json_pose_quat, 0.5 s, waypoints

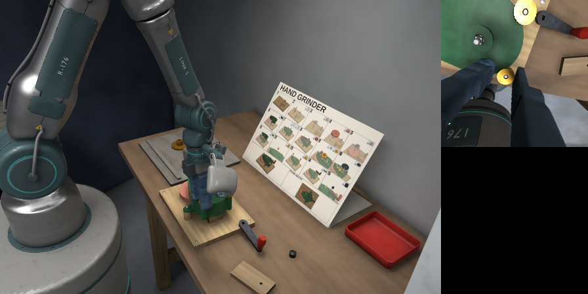R 349 -183 111, -5 -13 -99, -37 -92 14, 30. Base. Camera -213 -674 759, 66 52 -54, 62 -78 1
{"arm": {"position": [0.349, -0.183, 0.111], "rotation": [0.070, 0.979, -0.191, -0.010], "gripper": 0.030}, "base": [0.000, 0.000, 0.000]}

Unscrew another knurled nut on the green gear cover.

{"arm": {"position": [0.339, -0.170, 0.111], "rotation": [0.047, 0.689, -0.722, -0.046]}}
